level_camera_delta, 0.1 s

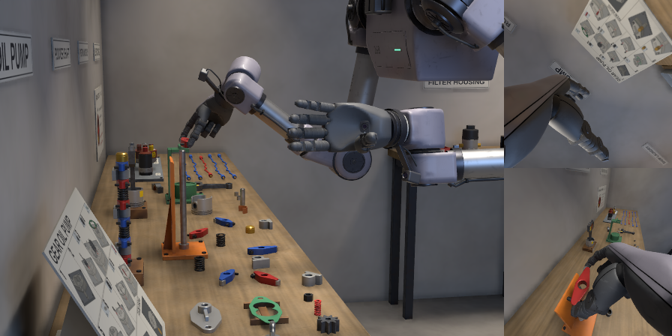R -156 221 1772, -52 84 -16, -22 4 97, 51, tips 15 2 125, 24 90 126, 5 45 63, -12 43 56, -28 40 51. L 119 131 1070, -35 -12 -93, 94 -6 -34, 96, tips 15 12 123, 26 -105 124, 5 -106 125, -16 -106 122, -40 -102 103. Base. Camera 504, 0 16 99, 100 0 0

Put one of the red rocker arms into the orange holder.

R492505499500500500485t501516500i499483499m500500500r500500500l500500500 L500500500 B500500500
